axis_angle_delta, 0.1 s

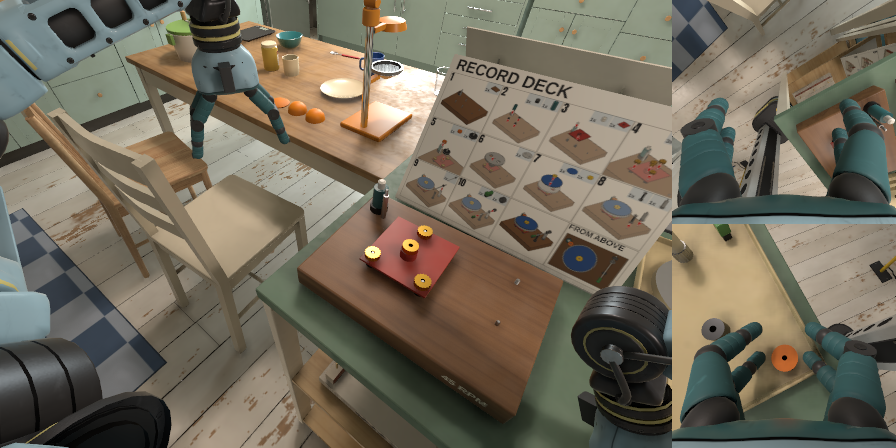R 285 -248 30, -40 -51 -77, -79 61 0, 44, tips 19 -30 132, 19 30 131, -19 30 131, -19 -30 131. L 468 379 214, -1 1 -100, 71 -70 -1, 112, tips 19 66 131, 19 -66 131, -19 -66 131, -19 66 131. Base. Camera 125 37 492, 62 31 -72, 45 -89 0

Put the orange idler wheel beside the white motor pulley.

right position: 0.0 0.0 0.0; rotation: 0.91 -0.34 0.24 0.1; gripper: 3.6; thumb: 0.0 0.6 0.0; index: 0.0 -0.5 0.0; middle: 0.0 -0.5 0.0; ring: 0.0 0.5 0.0
left position: 0.0 0.0 0.0; index: 0.0 0.0 0.0
